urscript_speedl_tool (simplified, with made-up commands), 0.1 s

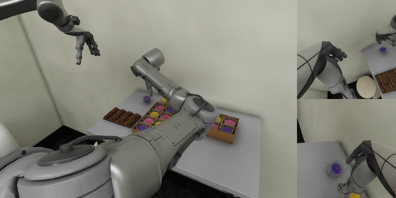R -25 450 830, 0 100 -1, -15 1 99, 38, tips 12 13 134, 16 88 136, 7 47 80, -11 44 71. L -276 226 752, 0 100 0, -33 0 -94, 104, tips 9 10 133, 25 -112 135, 6 -113 135, -11 -113 131. Base. Camera 1339, -3 52 85, 100 6 0

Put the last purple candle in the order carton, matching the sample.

right: speedl(in_tool([0.036, 0.058, 0.068, 0.00, 0.00, 0.00]), a=5)
right: rq_move(160)
right: set_thumb([0.000, 0.000, 0.000])
right: set_index([0.000, 0.000, 0.000])
right: set_middle([0.000, 0.000, 0.000])
right: set_ring([0.000, 0.000, 0.000])
left: speedl(in_tool([-0.004, -0.001, 0.001, 0.00, 0.00, 0.00]), a=5)
left: rq_move(0)
left: set_thumb([0.000, 0.000, 0.000])
left: set_index([0.000, 0.000, 0.000])
left: set_middle([0.000, 0.000, 0.000])
left: set_ring([0.000, 0.000, 0.000])
set_base([0.000, 0.000, 0.00])
